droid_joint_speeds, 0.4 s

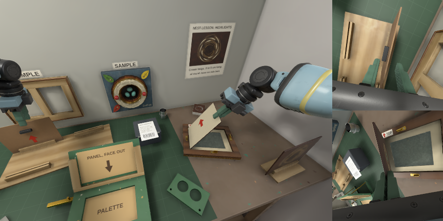R joints 124 21 -110 56 136 -64 19, 660 -97 173, 6 53 -84, 9 -84 -53, 3. L joints -31 122 27 53 114 -81 111, 483 677 164, -11 15 -98, 79 61 1, 34. Torso joints 435. Base. Camera 184 19 522, 79 17 -59, 21 -98 0

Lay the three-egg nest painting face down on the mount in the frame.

[0.01, 0.06, -0.01, 0.18, -0.06, 0.15, 0.06, 1.00, -0.11, -0.01, 0.01, 0.00, 0.02, 0.09, 0.01, 0.69, 0.000, 0.000, 0.000, 0.000]
